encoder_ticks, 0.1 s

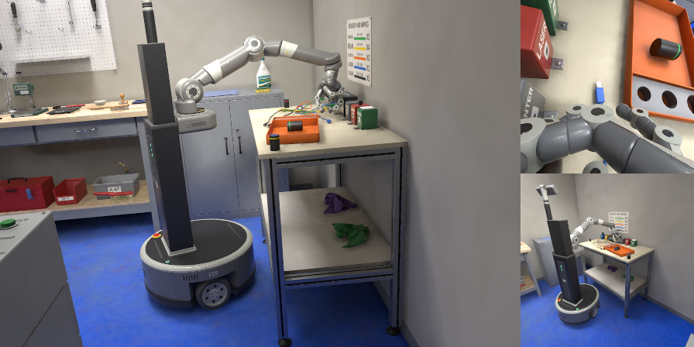R joints -3 60 -37 57 -39 101 147, 639 -316 919, -43 -51 -75, -89 39 24, 17, tips 0 -17 167, 30 -53 61, 0 23 178, -30 -54 60. Torso joints 660. Base. Camera -406 -2128 1274, 34 89 -30, 93 -37 -8
2017,2726,1629,2698,1602,3196,3721,17,0,-17,167,30,-53,61,0,23,178,-30,-54,60,660,0,0,2048

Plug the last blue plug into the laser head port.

2031,2738,1631,2697,1612,3177,3730,16,0,-17,167,30,-52,61,0,23,178,-30,-53,60,660,0,0,2048
